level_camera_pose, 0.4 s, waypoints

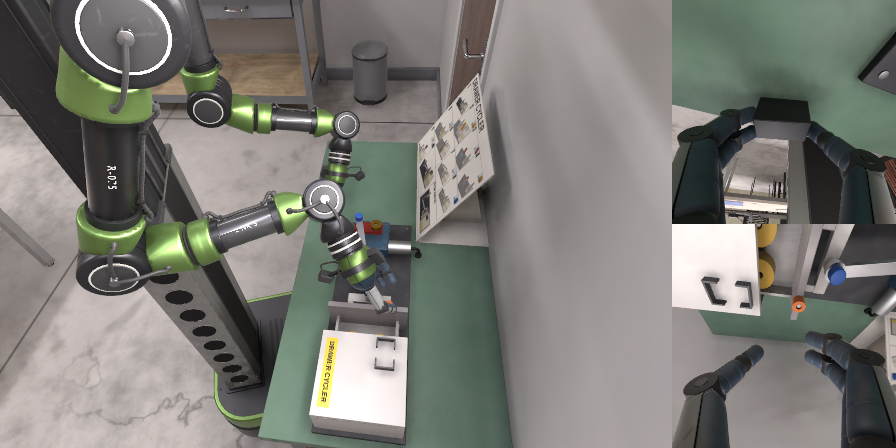R 47 706 409, 48 88 -3, -7 7 100, 45, tips 0 -31 145, 12 31 147, -12 30 146. L -100 872 822, -34 94 -3, 11 0 -99, 50, tips 0 31 145, 12 -36 147, -12 -36 147. Base. Camera 901, -6 76 64, 100 8 0
R512676352548588497493507600045t500500500i500500500m500500500 L475718455466594497511500401050t500500500i500500500m500500500 B500500500

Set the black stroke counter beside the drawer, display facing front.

R513675351548588496494508600045i500500499m500501500 L475716455466594497511500401035t500477492i500521495m500522495
